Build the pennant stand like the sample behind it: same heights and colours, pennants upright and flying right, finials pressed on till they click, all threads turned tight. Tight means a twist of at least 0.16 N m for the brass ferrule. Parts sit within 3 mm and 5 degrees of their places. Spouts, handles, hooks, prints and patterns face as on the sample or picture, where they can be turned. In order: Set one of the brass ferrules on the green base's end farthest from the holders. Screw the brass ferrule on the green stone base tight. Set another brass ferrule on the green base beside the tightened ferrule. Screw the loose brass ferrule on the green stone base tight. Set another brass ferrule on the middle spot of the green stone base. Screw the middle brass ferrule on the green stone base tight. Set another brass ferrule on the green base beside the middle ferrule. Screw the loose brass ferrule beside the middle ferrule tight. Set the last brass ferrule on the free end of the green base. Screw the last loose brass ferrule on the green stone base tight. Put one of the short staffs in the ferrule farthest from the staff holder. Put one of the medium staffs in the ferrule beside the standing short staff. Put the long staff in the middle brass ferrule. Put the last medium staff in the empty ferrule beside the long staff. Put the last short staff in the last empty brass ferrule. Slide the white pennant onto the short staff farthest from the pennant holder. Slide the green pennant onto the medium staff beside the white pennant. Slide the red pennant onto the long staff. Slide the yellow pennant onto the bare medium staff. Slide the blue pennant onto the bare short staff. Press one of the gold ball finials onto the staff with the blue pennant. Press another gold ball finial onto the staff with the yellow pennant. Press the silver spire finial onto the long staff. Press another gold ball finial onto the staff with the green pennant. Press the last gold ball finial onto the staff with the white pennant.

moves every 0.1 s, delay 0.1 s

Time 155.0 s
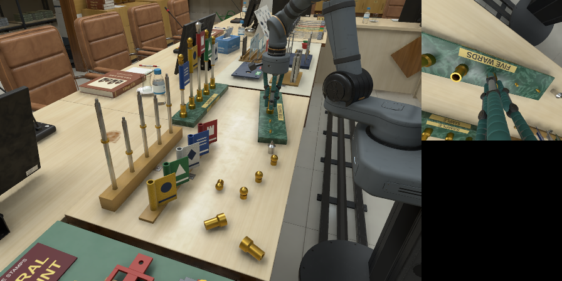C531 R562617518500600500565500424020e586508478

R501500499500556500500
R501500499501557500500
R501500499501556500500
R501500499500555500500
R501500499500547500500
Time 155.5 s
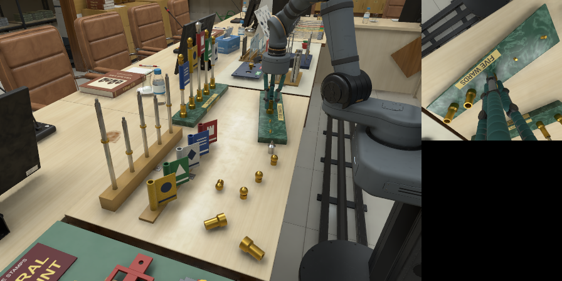C531 R562617518500600501468501405020e584509476

R501500499500536500500
R501500499500521500500
hold
hold
hold
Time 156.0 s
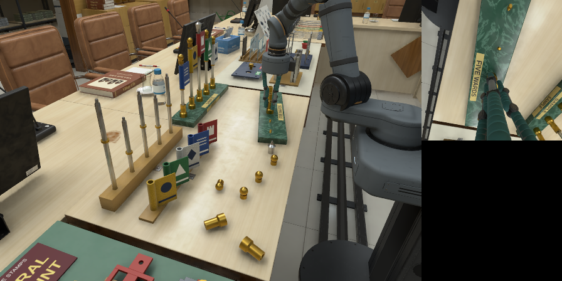C531 R562617518500600501430501429020e583509475

R501500499500497500510
R501500499500492500506
R501500499499482499500
R500500500500470499500
R500500501500458500500
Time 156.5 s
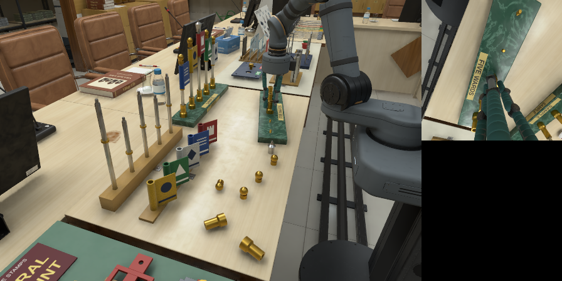C531 R562617518501600501450501413027e583509475

R500500500499449500500
R500500500499445500500
R500500500500444500500
R500500500500445500500
R500500500499445500500
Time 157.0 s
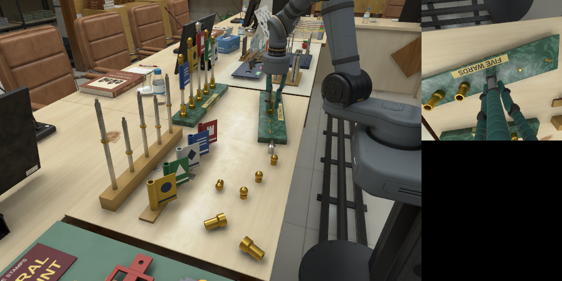C531 R562617518501600501536501407026e585508476

R500500500499444500500
R500500500499444500500
R500500500499445500500
R500500500500445500500
R500500500500445500500
